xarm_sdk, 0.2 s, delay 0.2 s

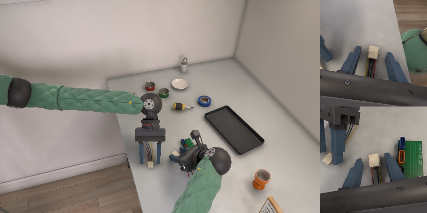R 684 -337 15, 16 77 -62, 98 -20 0, 44. L 599 -273 16, -55 -41 -73, -60 80 0, 50. Camera 168 -634 804, 59 44 -68, 60 -80 1
right.set_servo_cartesian([684.1, -337.2, 15.3, 180.0, -52.0, 78.3])
right.set_gripper_position(338)
left.set_servo_cartesian([599.0, -272.9, 15.6, 180.0, -43.2, -143.1])
left.set_gripper_position(384)

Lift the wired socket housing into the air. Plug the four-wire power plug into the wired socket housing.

right.set_servo_cartesian([684.7, -337.5, 14.5, 180.1, -52.0, 78.2])
right.set_gripper_position(0)
left.set_servo_cartesian([599.6, -273.3, 14.9, 179.8, -43.3, -143.0])
left.set_gripper_position(75)
